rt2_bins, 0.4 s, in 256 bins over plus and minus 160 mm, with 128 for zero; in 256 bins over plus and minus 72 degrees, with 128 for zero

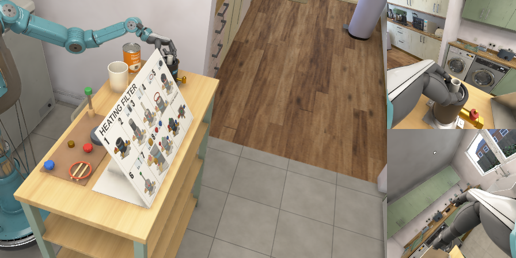R 415 -378 526, 66 75 -6, 75 -65 14, 96, tips 15 -12 123, 21 106 124, 4 106 125. L 609 596 138, 70 -45 -55, -54 -84 0, 16, tips 17 -25 124, 15 -70 125, 7 -44 70. Base. Camera 1403 -599 1126, -33 63 -70, 84 53 8

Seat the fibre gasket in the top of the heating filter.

0 128 128 128 128 128 128 0 128 128 128 128 128 128 128 128 128 128 128 146 128 128 128 206 127 129 128 128 128 128 128 128 129 128 128 128
